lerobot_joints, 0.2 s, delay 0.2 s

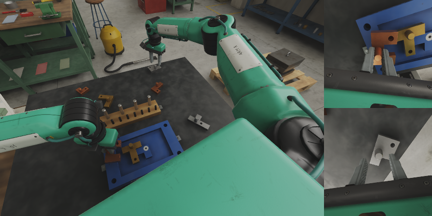R joints 93 30 -113 44 -72 76 -108, 788 -384 63, 1 0 -100, 87 49 1, 45. L joints 83 25 -92 129 -98 91 70, 370 36 96, 1 0 -100, -58 -82 -1, 16. Torso joints 649. Base. Camera 121 -39 572, 52 -31 -79, -50 -86 0
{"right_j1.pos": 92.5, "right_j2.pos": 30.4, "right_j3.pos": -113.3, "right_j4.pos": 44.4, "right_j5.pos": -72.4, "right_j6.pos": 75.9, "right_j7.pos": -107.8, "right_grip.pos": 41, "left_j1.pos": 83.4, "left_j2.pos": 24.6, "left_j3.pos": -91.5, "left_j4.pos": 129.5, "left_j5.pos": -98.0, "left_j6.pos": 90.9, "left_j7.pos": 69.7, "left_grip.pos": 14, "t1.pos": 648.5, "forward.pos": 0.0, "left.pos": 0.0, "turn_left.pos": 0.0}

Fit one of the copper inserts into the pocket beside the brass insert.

{"right_j1.pos": 92.6, "right_j2.pos": 30.4, "right_j3.pos": -113.3, "right_j4.pos": 44.5, "right_j5.pos": -72.4, "right_j6.pos": 75.8, "right_j7.pos": -107.8, "right_grip.pos": 41, "left_j1.pos": 81.2, "left_j2.pos": 20.9, "left_j3.pos": -91.9, "left_j4.pos": 126.5, "left_j5.pos": -99.8, "left_j6.pos": 91.0, "left_j7.pos": 85.7, "left_grip.pos": 0, "t1.pos": 648.7, "forward.pos": 0.0, "left.pos": 0.1, "turn_left.pos": 0.0}
